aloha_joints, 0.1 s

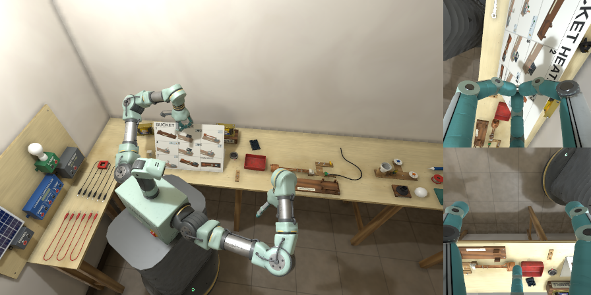R joints 154 76 -124 112 -124 145 69, 330 -438 256, 0 0 -100, 0 100 0, 142, tips 0 -82 147, 71 41 147, -71 41 147. L joints 118 39 -79 103 -119 144 90, 417 192 312, 0 0 -100, 24 97 0, 4, tips 0 11 132, 9 -5 133, -8 -5 133. Torso joints 264. Base. Camera -201 -574 1300, 49 40 -77, 61 -79 -2
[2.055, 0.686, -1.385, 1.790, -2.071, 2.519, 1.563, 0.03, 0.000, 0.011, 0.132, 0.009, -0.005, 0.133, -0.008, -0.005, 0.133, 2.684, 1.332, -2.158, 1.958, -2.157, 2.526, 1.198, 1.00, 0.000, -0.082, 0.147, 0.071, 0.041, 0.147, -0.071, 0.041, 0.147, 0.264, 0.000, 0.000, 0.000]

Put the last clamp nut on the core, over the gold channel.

[2.193, 0.914, -1.514, 1.853, -2.076, 2.591, 1.683, 0.00, 0.000, 0.009, 0.131, 0.004, -0.003, 0.129, -0.004, -0.002, 0.129, 2.684, 1.332, -2.159, 1.957, -2.158, 2.527, 1.196, 1.00, 0.000, -0.082, 0.147, 0.071, 0.041, 0.147, -0.071, 0.041, 0.147, 0.264, 0.000, 0.000, 0.000]
